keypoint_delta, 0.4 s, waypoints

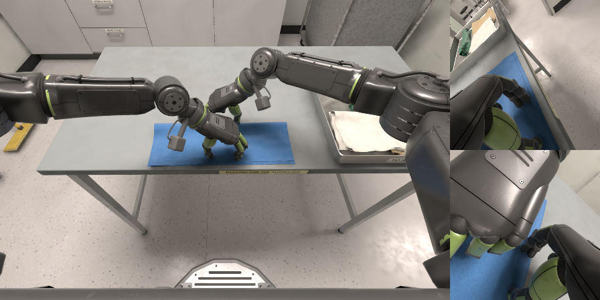R -7 491 433, -1 100 1, -100 -1 -1, 56, tips 15 11 125, 24 82 125, 6 82 125, -10 40 66, -21 39 60. L -3 491 326, 1 100 0, -100 1 -1, 55, tips 15 -12 125, 24 -82 125, 6 -82 125, -10 -40 66, -21 -39 59. Base. Head 0 55. Camera 1327, 0 82 57, 100 0 0

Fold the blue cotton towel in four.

R500500500490501500510501500t500505500i500495500m500495500r500500501l501500500 L500502500508499500490499500t500496500i500505500m500505500r500500500l499500500 B500500500
